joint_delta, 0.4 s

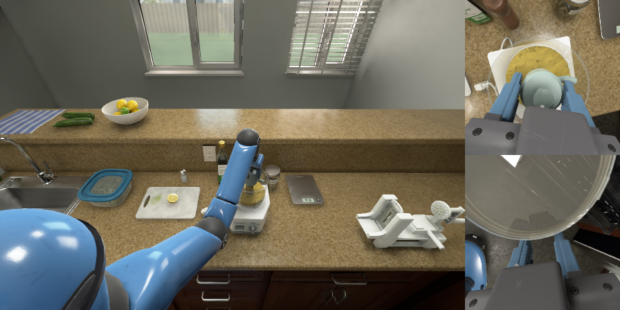R joints 75 7 128 0 -109 -60, 190 -630 1136, 12 -42 -90, -29 -88 38, 33. L joints 1 42 83 0 -108 1, 699 223 1190, 30 1 -95, 3 -100 0, 57. Torso joints 829. Base. Head 25 38. Camera 109 36 1768, 71 33 -62, 42 -91 0

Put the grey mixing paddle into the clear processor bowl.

R502499502503501500468 L502495447502533500490 B500500500 E499500
